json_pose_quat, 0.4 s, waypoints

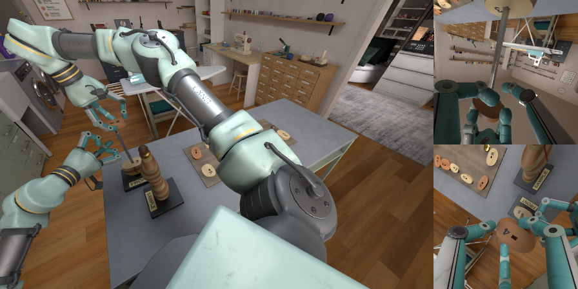R 590 -283 298, -15 -29 -95, 47 82 -32, 48, tips 0 -28 145, 31 15 146, -30 15 146. L 612 -233 219, 37 -92 -14, 64 36 -68, 9, tips 0 0 147, 17 -9 108, -16 -10 108. Base. Head -59 42. Camera 71 -73 597, 38 -63 -67, -85 -52 0
{"right": {"position": [0.590, -0.283, 0.298], "rotation": [0.035, -0.251, -0.954, 0.161], "gripper": 0.048, "thumb": [0.000, -0.028, 0.145], "index": [0.031, 0.015, 0.146], "middle": [-0.030, 0.015, 0.146]}, "left": {"position": [0.612, -0.233, 0.219], "rotation": [0.371, 0.162, 0.738, -0.540], "gripper": 0.009, "thumb": [0.000, 0.000, 0.147], "index": [0.017, -0.009, 0.108], "middle": [-0.016, -0.010, 0.108]}, "base": [0.000, 0.000, 0.000], "head": [-1.025, 0.735]}

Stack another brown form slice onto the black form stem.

{"right": {"position": [0.590, -0.283, 0.265], "rotation": [0.032, -0.255, -0.954, 0.154], "gripper": 0.032, "index": [0.024, 0.014, 0.145], "middle": [-0.024, 0.013, 0.145]}, "left": {"position": [0.613, -0.234, 0.219], "gripper": 0.010, "index": [0.017, -0.010, 0.108], "middle": [-0.016, -0.009, 0.108]}}
